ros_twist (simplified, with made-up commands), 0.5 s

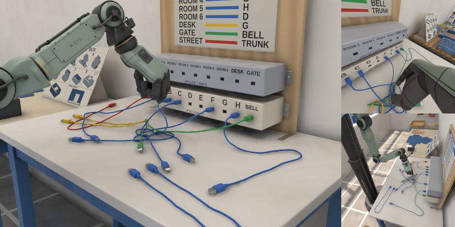R 504 -232 128, 36 22 -91, 2 -97 -23, 15, tips 19 32 148, 20 81 150, 8 52 89, -14 48 79. Base. Camera -422 -690 366, 88 38 -27, 39 -92 -2

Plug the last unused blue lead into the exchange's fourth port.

twist: {linear: {x: -0.163, y: -0.075, z: -0.025}, angular: {x: 0.19, y: -0.10, z: 0.53}}
gripper: {position: 0.015}
thumb: {thumb_x: 0.000, thumb_y: 0.000, thumb_z: 0.000}
index: {index_x: 0.000, index_y: 0.000, index_z: 0.000}
middle: {middle_x: 0.000, middle_y: 0.000, middle_z: 0.000}
ring: {ring_x: 0.000, ring_y: 0.000, ring_z: 0.000}
cmd_vel: {linear: {x: 0.000, y: 0.000}, angular: {z: 0.000}}
